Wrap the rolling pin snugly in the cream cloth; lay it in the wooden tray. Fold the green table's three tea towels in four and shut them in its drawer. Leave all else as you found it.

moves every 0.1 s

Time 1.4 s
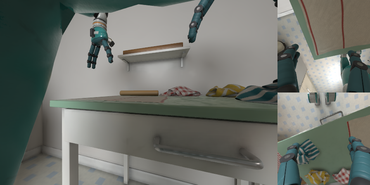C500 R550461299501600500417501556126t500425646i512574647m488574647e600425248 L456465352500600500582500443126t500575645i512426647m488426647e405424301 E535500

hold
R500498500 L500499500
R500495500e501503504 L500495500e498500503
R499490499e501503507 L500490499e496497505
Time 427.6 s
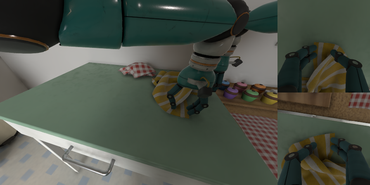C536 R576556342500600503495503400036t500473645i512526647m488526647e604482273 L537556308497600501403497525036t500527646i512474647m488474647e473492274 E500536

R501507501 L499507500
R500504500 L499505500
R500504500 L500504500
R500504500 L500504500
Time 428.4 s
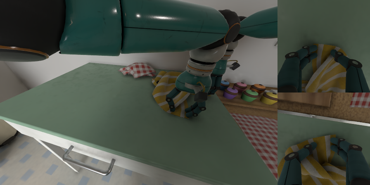C535 R576559343500600503495503400036t500473645i512525646m488526646e602484273 L537559308498600501403498525035t500527646i512475646m488475646e473494274 E500536

Li500499501
Ri500501500 Lt500500499m500498501
Rt500504500i500496500m500497500 Lt500494499i500502501m500502501
Rt500505500m500496500 Li500503501m500504501
Lt500495500i500503501
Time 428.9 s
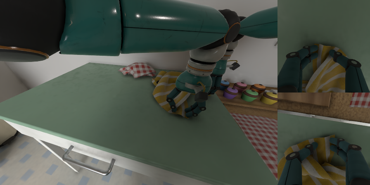C535 R576559343500600502495502400030t500476645i512522646m488523646e602484273 L538559308499600501403499525028t500522645i512477646m488478646e473494274 E500536

Rt500505500i500496501m500497501 Lt500496500i500504500m500504500
Rt500505500m500497501 Lt500496500i500504500m500504500
Ri500496501m500497501 Lt500496500m500504500
Rt500505500i500496500m500496500 Lt500496501i500503501m500504501
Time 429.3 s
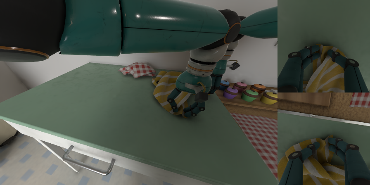C535 R576559343500600502495502400021t500481645i512519646m488520646e602484273 L538559308499600501403499525019t500518645i512481646m488482646e473494274 E500536

Rt500505500i500496500m500496500 Lt500496500i500503501m500503501
Ri500496500m500496500 Lt500495500i500503501m500504501
Rt500505500i500496500 Lt500494500i500504501m500504501
Rt500504500i500497501m500497501 Lt500495500i500504500m500505500
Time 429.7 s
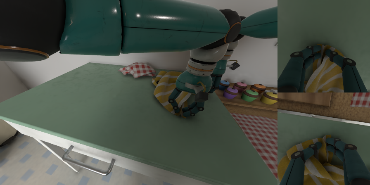C535 R576559343500600503495503400011t500487645i512514646m488516646e603484273 L538559308499600501403498525009t500512646i512486646m488487647e473494274 E500536

Rt500504500i500497501m500497501 Lt500495500i500504500m500505500
Rt500504501i500496501m500497501 Lt500495500i500504500m500505500
Rt500504500i500496500m500496500 Lt500495500i500504501m500504500
Rt500505500i500495500m500496500 Lt500495500i500504501m500505500
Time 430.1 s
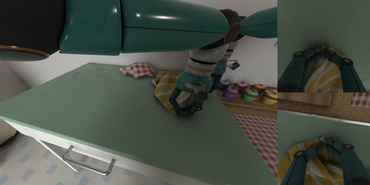C535 R576559343500600503495503400003t500491646i512510646m488512646e603484273 L537559308498600501403498525001t500508646i512489647m488491647e473493274 E500536

Rt500506500i500495500m500495500 Lt500500499i500505500m500505500
Rt500501500i500495500 Lt500500499i500506500m500506500
Ri500494500m500495500 Li500506499m500507499
Ri500498499m500494500 Li500506499m500507499
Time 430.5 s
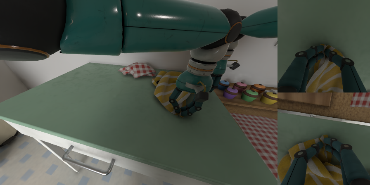C535 R576559343500600503495503400001t500490647i512507648m488510647e603484273 L538559308498600501403498525000t500511646i512494647m488495647e473493274 E500536

Rm500494499 L498505501i500506499m500501499
Rm500496499 Li500505500
Rt500511495i500491497m500493497 Lt500493497i500504498m500506498
Rt500518491i500485494m500487494 Lt500485493i500509495m500513495
Rt500524487i500480491m500483491 Lt500477488i500515491m500518491
